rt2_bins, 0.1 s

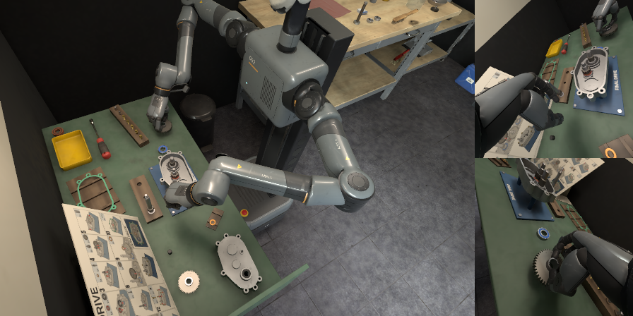R 449 -206 858, 0 0 -100, 80 60 0, 10, tips 16 27 108, 25 63 109, 6 44 68, -13 41 60. L 549 220 979, 0 0 -100, -63 77 0, 12, tips 17 -26 124, 25 -67 125, 6 -43 75, -13 -40 67. Base. Camera 678 600 1807, -37 -44 -82, -85 52 10

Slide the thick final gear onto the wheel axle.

0 128 128 128 128 128 128 255 128 128 128 128 128 128 128 128 128 128 128 128 128 128 128 128 128 128 222 128 128 128 128 128 128 128 128 128 128 128 128 128 128 128
